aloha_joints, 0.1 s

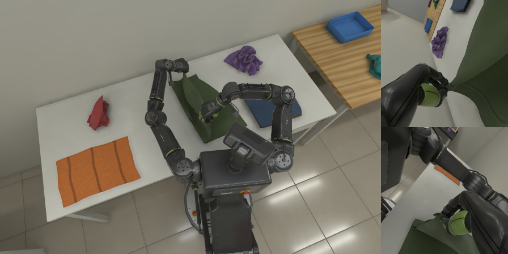R joints 101 17 -66 109 113 -75 -3, 288 75 1019, -1 -1 -100, -20 98 -1, 0, tips 15 47 121, 18 61 125, 3 59 125, -13 54 122, -27 55 109. L joints 84 26 -58 46 94 -68 -75, 702 181 912, 44 0 -90, -16 98 -8, 0, tips 15 -53 118, 24 -60 127, 4 -50 123, -12 -51 122, -27 -52 109. Torso joints 277. Base. Camera -233 193 2066, 43 -2 -90, -9 -100 -2
[1.458, 0.450, -1.005, 0.809, 1.636, -1.188, -1.307, 0.00, 0.015, -0.053, 0.118, 0.024, -0.060, 0.127, 0.004, -0.050, 0.123, -0.012, -0.051, 0.122, -0.027, -0.052, 0.109, 1.757, 0.291, -1.147, 1.897, 1.964, -1.315, -0.053, 0.00, 0.015, 0.047, 0.121, 0.018, 0.061, 0.125, 0.003, 0.059, 0.125, -0.013, 0.054, 0.122, -0.027, 0.055, 0.109, 0.277, 0.000, 0.000, 0.000]

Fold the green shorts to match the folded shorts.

[1.468, 0.427, -1.018, 0.787, 1.623, -1.190, -1.304, 0.00, 0.017, -0.057, 0.117, 0.021, -0.045, 0.121, 0.005, -0.050, 0.123, -0.012, -0.051, 0.122, -0.027, -0.052, 0.109, 1.714, 0.384, -1.137, 1.949, 1.984, -1.298, -0.102, 0.00, 0.020, 0.077, 0.103, 0.020, 0.036, 0.115, 0.004, 0.048, 0.120, -0.013, 0.053, 0.122, -0.027, 0.055, 0.109, 0.277, 0.000, 0.000, 0.000]
